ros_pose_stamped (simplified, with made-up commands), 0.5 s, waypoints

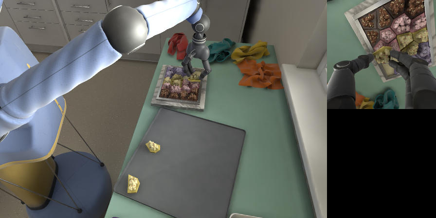R 850 149 100, -1 -1 -100, -73 68 0, 41, tips 0 -32 176, 15 31 178, -15 32 178. Base. Camera 634 -766 835, 3 69 -73, 100 -8 -3
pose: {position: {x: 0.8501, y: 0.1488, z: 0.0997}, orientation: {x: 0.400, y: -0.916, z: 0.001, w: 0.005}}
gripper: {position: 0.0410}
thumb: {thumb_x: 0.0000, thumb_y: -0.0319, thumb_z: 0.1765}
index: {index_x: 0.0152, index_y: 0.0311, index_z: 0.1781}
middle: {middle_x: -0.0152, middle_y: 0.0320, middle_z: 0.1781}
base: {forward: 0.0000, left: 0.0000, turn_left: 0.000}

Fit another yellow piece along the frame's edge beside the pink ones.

pose: {position: {x: 0.8595, y: 0.1850, z: 0.0807}, orientation: {x: 0.331, y: -0.944, z: -0.001, w: 0.003}}
gripper: {position: 0.0260}
thumb: {thumb_x: 0.0000, thumb_y: -0.0235, thumb_z: 0.1743}
index: {index_x: 0.0152, index_y: 0.0250, index_z: 0.1769}
middle: {middle_x: -0.0152, middle_y: 0.0268, middle_z: 0.1769}
base: {forward: 0.0000, left: 0.0001, turn_left: 0.000}
